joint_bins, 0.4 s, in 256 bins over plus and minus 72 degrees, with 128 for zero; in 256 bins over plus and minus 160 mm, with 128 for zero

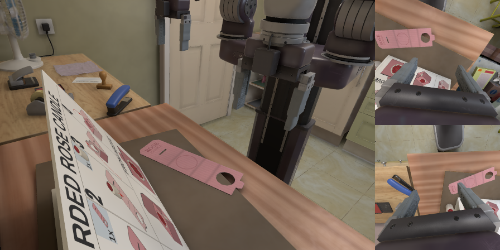R joints 7 -1 18 121 0 42 -7, 350 -228 291, 0 0 -100, 0 100 0, 94. L joints -4 32 0 104 0 44 4, 475 157 250, 0 0 -100, 0 100 0, 94. Torso joints 912. Base. Camera 848 314 434, -64 -58 -51, -70 72 5

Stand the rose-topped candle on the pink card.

130 130 128 126 128 128 126 255 127 130 128 126 127 129 130 255 128 127 129 128
